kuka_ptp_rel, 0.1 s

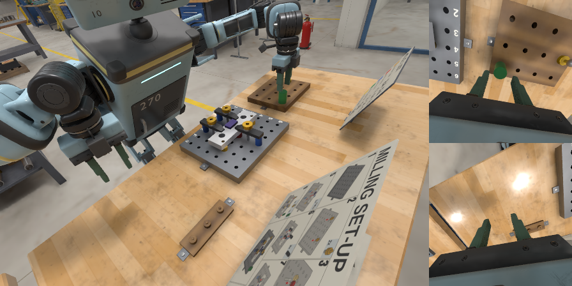R joints 125 69 -69 126 -73 109 -111, 382 -319 173, 0 1 -100, 15 99 1, 45. L joints 133 64 -95 114 -81 94 -129, 455 324 102, -1 0 -100, -2 100 0, 48. Torso joints 366. Base. Camera 812 -376 508, -58 49 -65, 73 66 -15

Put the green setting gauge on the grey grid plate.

R: PTP_REL {A1 -0.35, A2 0.69, A3 0.17, A4 -0.48, A5 0.00, A6 0.34, A7 -2.99}
